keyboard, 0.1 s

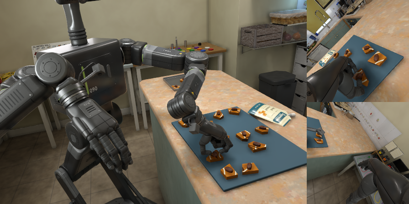R -138 327 444, 0 100 0, 79 0 -61, 96, tips 15 -12 123, 21 106 124, 4 106 125, -13 107 122, -28 104 102. L 162 524 653, 0 100 0, -100 0 -5, 14, tips 17 -27 107, 17 -67 107, 7 -44 74, -10 -40 66, -22 -39 60. Base. Camera 1458, -4 42 91, 99 10 0

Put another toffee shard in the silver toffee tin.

L> f1 x4 index 0 3 0
